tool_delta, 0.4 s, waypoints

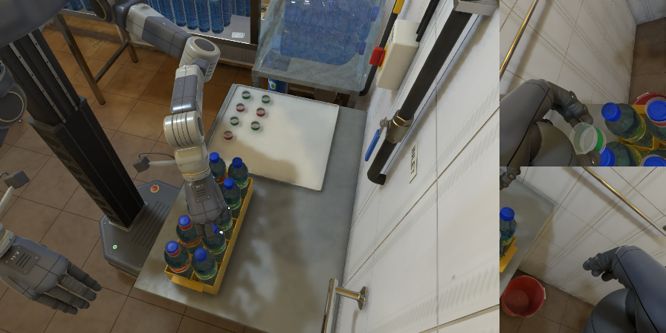R -347 638 180, 0 100 0, 92 0 -40, 96, tips 15 -12 123, 21 106 124, 4 106 125, -13 107 122, -28 104 102. L -114 721 328, -1 100 1, -33 -1 94, 29, tips 15 -24 124, 24 -68 126, 6 -69 126, -10 -41 61, -22 -40 55. Base. Camera 995, -1 83 56, 100 1 0

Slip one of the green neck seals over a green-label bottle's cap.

R500500500 L526457508501500509484t501494499i500503500m500504499r500499497l501499497 B500500500
